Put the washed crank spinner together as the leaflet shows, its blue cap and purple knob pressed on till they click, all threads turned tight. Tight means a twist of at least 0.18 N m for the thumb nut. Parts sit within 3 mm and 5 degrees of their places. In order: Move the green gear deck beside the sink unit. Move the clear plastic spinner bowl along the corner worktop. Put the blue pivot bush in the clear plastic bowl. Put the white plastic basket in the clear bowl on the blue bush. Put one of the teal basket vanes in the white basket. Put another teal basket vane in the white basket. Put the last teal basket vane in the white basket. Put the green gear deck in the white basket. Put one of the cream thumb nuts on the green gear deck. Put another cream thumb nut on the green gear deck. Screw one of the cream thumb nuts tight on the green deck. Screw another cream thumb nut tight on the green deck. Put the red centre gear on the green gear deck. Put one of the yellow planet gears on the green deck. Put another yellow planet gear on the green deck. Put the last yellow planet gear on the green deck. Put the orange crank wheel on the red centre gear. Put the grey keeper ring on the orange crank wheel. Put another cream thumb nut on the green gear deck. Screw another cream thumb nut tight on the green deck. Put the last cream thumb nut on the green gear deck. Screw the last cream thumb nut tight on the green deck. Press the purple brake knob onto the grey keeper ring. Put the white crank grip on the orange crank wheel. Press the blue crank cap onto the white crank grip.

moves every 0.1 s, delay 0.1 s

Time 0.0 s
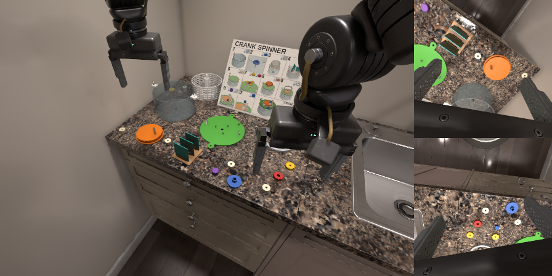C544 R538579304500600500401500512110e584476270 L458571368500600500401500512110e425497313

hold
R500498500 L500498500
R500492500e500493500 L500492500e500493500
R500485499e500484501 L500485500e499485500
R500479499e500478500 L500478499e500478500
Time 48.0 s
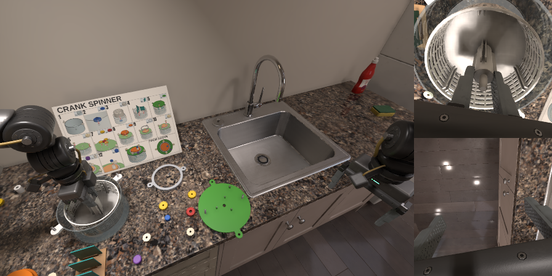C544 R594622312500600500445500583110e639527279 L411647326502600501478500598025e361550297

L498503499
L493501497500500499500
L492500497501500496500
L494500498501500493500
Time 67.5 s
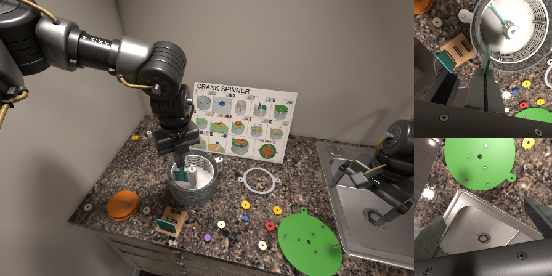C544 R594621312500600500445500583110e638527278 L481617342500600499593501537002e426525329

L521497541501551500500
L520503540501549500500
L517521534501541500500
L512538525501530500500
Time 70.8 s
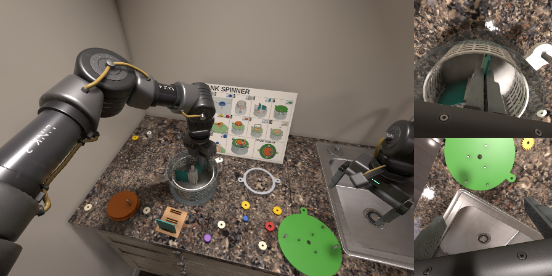C544 R594622312500600500445500583110e638527278 L493653366500600500580500440002e450550334

L500510499500500500500
hold
L500500500
hold
hold
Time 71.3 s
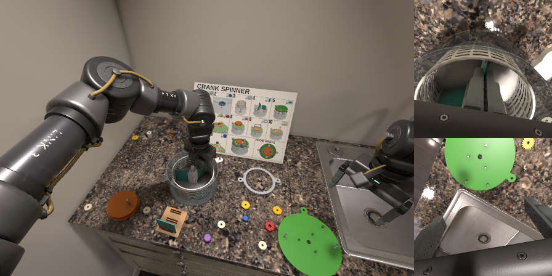C544 R594621312500600500445500583110e638527278 L493657366500600500580500440002e451554334

L500500500500500500516
hold
hold
hold
L500493500
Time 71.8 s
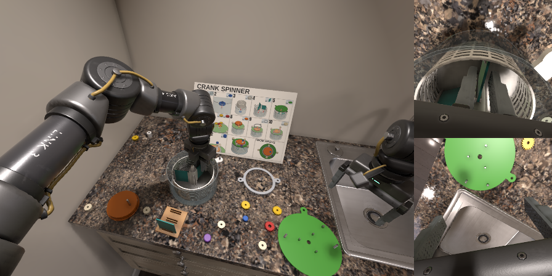C544 R594621312500600500445500583110e638527278 L493657366500600500580500440018e451554334

L500481500
L500465500
L500450499
L495443491499505501503
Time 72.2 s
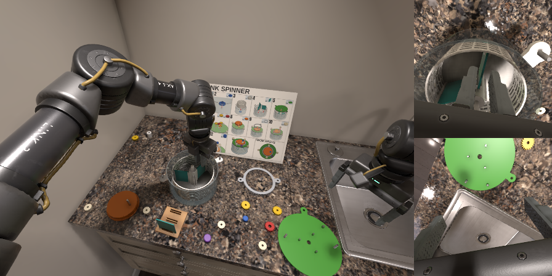C544 R594621312500600500445500583110e638527278 L493647366500600500580500440018e449549334

L489447477497515503500
L481463461495524505500
L475482449493532508500e489468492
L471498443493536510500
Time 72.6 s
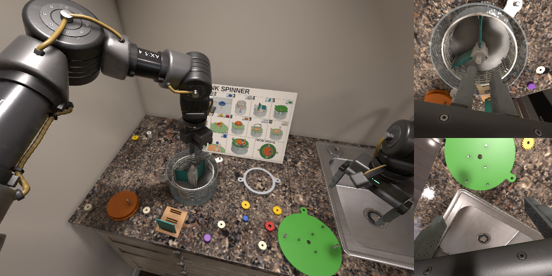C544 R594621312500600500445500583110e638527278 L488627355495600497562501422021e443531331

L470506442495538510500
L470510444496538511500
L470513444497538511500
L473518448499535511500
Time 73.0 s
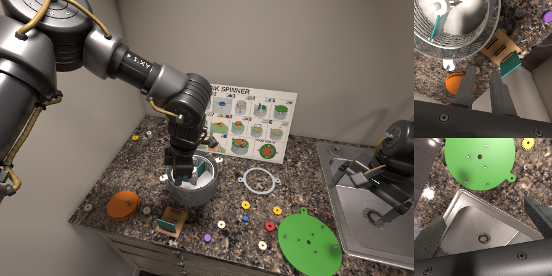C544 R594622312500600500445500583110e638527278 L476630331478597498513501401021e442524329

L475527452500532510500e533516501
L482532466500523507500e533525502
L491533482500512504500e523529505
L497524494500504501500e513523503
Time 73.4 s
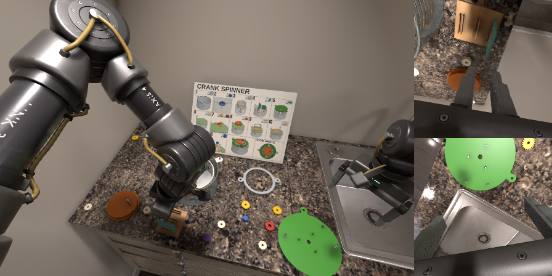C544 R594621312500600500445500583110e638527279 L467641314467594510472500404021e454529330

L499512499
hold
hold
hold
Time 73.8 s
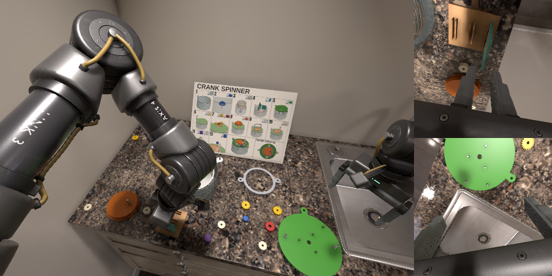C544 R594621312500600500445500583110e638527278 L467646313467594510471500404021e457535330

hold
L499510500
L499519500
L499523500e498527506
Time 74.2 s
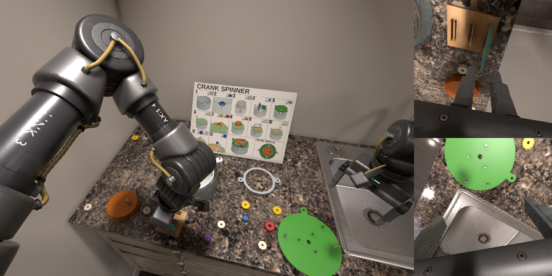C544 R594621312500600500445500583110e638527279 L466649313467594510471500404021e457537331

L499522500e494532506
L499519499e496527504
L500514499500500500500
L500507500
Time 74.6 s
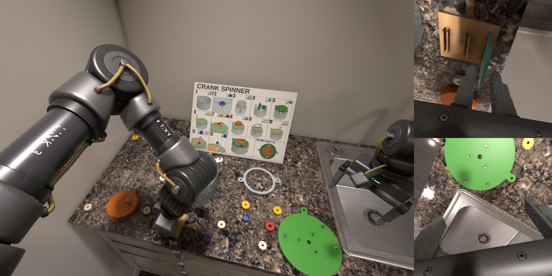C544 R594621312500600500445500583110e638527278 L466657313467594510471500404021e456549333

hold
hold
L500500500500500500479
hold
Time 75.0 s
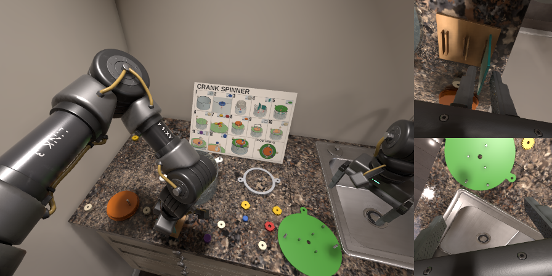C544 R594622312500600500445500583110e638527278 L466658313467594510471500404021e456550333

hold
hold
hold
hold
L501488500
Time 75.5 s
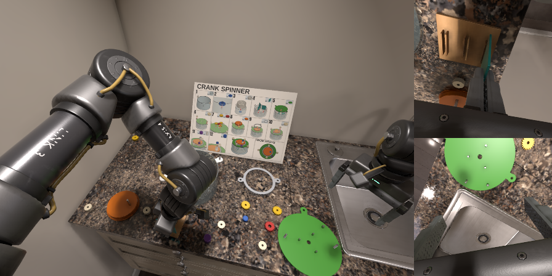C544 R594622312500600500445500583110e638527278 L466658313467594510471500404002e456550333

L502475503500502500500
L508462512500509500500
L514455522500516500500
L519453530500521500500
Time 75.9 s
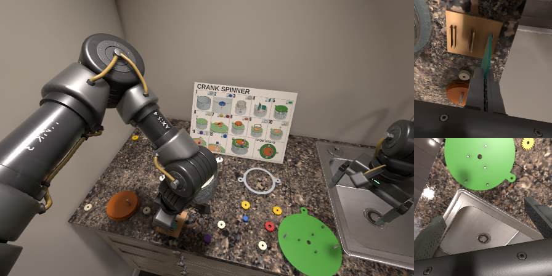C544 R594622312500600500445500583110e638527278 L468649315468594512466500406002e455542332

L523456535500524500500
L527463540500528500500e498464488
L530472545500531500500e499475491
L532486547500534500500
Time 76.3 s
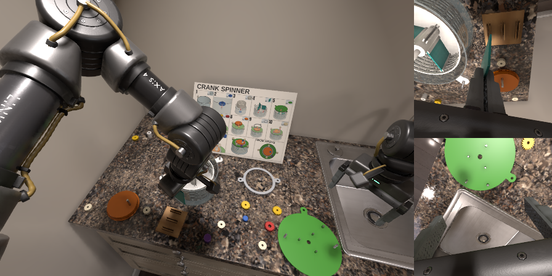C544 R594621312500600500445500583110e638527279 L477631330474594522436500423002e453524328

L532499546500533500500
L522512533501523500500
L511520516501512500500
L504516504
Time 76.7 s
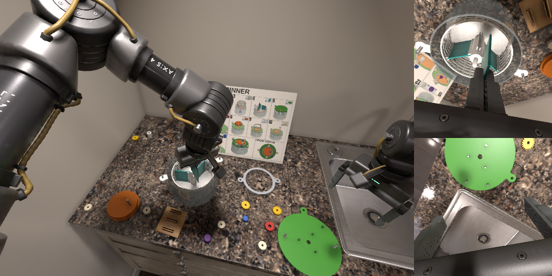C544 R594622312500600500445500583110e638527278 L489629348485594530410499457002e454524327

L500506500
hold
hold
hold
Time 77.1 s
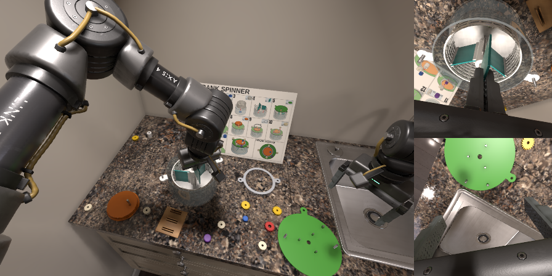C544 R594622312500600500445500583110e638527279 L490633349486594532408500461002e455527329

hold
hold
L499500500
L499500500500501500500
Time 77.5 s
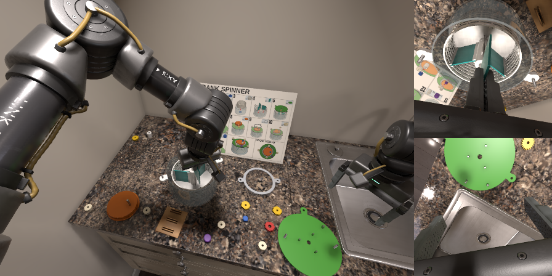C544 R594622312500600500445500583110e638527278 L490633349486594531408500461002e455527328

hold
hold
L500502499
L500505498500501500500
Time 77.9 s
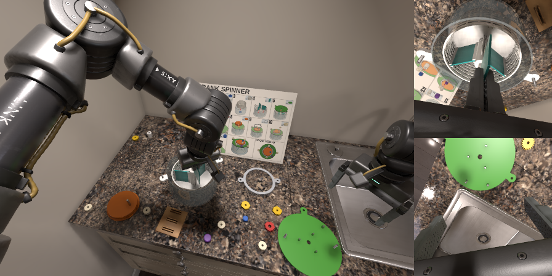C544 R594622312500600500445500583110e638527278 L490633349486594532408500461002e454527329

L500507498
L500508500
L500508501
L499507501
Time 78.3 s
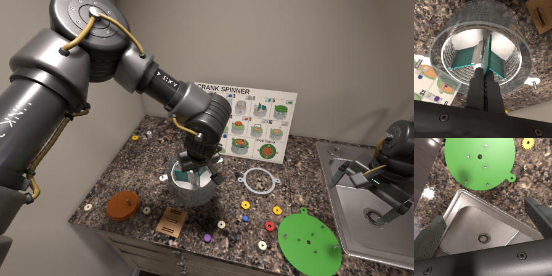C544 R594622312500600500445500583110e638527279 L490636348487594532407500462002e455529329

L499506500
L500506500
L500507500
L500507500e497509503
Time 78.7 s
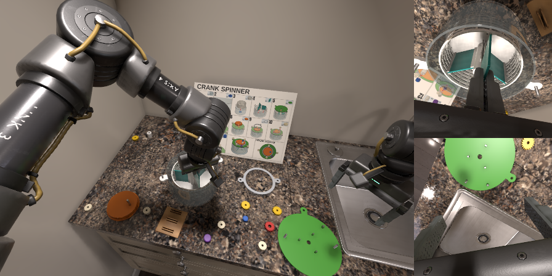C544 R594622312500600500445500583110e638527278 L490639349487594532407500462002e455532330

L500505500
hold
hold
hold
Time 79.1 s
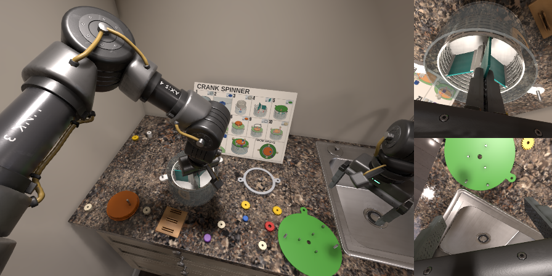C544 R594621312500600500445500583110e638527278 L490641349487594532407500462002e455534331

hold
L500511500
L499523500
L499530500e497533507
L500530500e497534506
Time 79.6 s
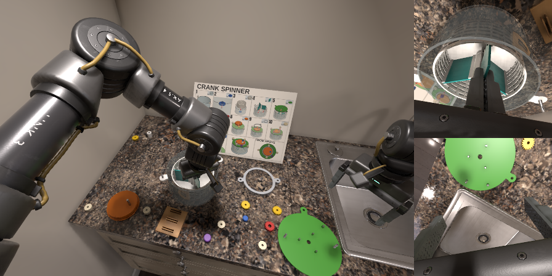C544 R594621312500600500445500583110e638527279 L490647349487594532407499462002e455538331

L499525500e498526504
L500515500e502513501
L500507499
L500502499
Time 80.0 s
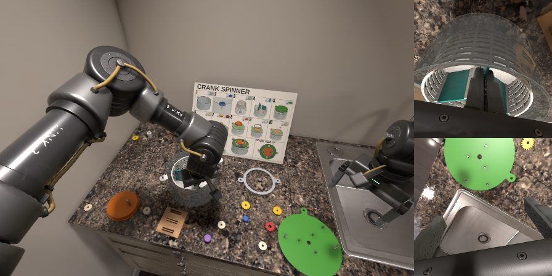C544 R594622312500600500445500583110e638527278 L490656349487594532407500462002e455549333

hold
hold
L499500500500499500516
hold
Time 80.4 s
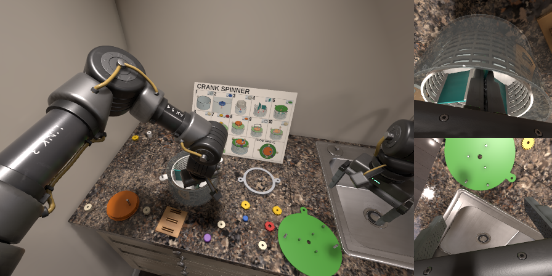C544 R594621312500600500445500583110e638527278 L490656349487594532407500462002e455549333

hold
hold
R499501499500501500462 L500498500
R497510497500507500500 L500486500
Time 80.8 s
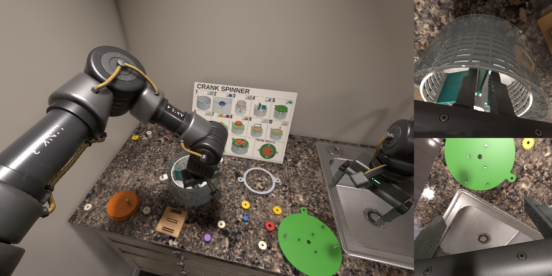C544 R594621312500600500445500583110e638527278 L490656349486594532408500461018e455549333

R493521495500514500500 L500471500
R488535491500524500500 L498454498499500499500
R484546488500532500500e496538520 L495444493497500498500
R482552486500536500500e495544521 L484446480491500496500
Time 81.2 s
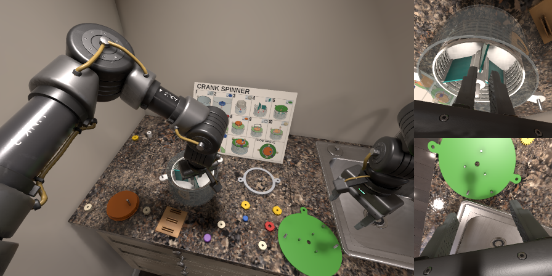C544 R591633309500600500468500595072e637532282 L489641348487594531408500462018e452540332

R482551487501536500500 L472454466485500495500
R485540489501529500500 L465459459482500494500
R489526493500519500500 L466464459482500493500
R494514496500510500500 L474483467486500494500
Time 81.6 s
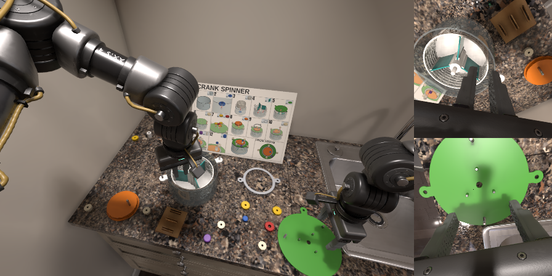C544 R584652304500600500514500599072e634549290 L478622334495599512408500462018e432524329

L485503479491500497500
L494509491495500499500
hold
L500501499
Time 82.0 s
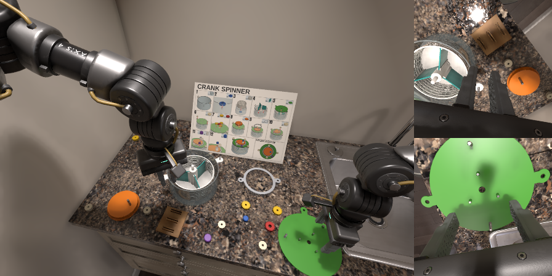C544 R583654304500600500519500598072e634552292 L473622327500600501408500462018e418524327

hold
hold
hold
hold
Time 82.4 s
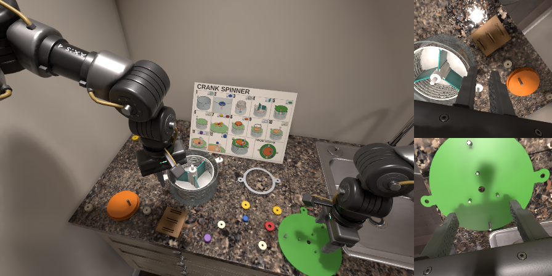C544 R584654304500600500519500598072e634552292 L472622327500600500408500462018e418524327

R500500500
hold
hold
hold
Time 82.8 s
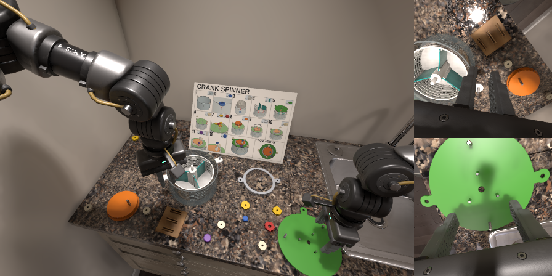C544 R583654304500600500519500598072e633552291 L472622326500600500408500462018e418524327

R500511500
R500523500
R501529500
R501528501
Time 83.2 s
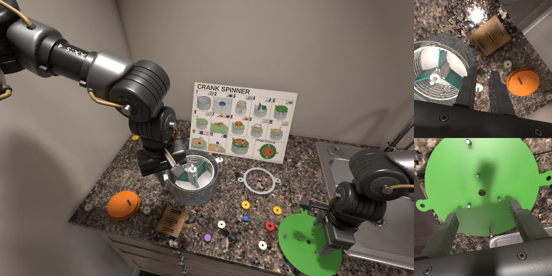C544 R583660304500600500519500598072e633556292 L472622327500600500408500462018e418524327

R500523500e499523499
R499516499e501520497
R500507500
R500502500
